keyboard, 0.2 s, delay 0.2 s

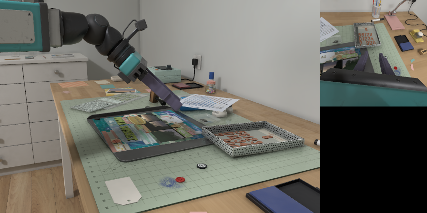R 39 193 734, 73 68 1, 3 -2 -100, 42. Camera 336, 0 27 96, 100 0 0

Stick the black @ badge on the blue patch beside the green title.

> d18 f24 s29 l1
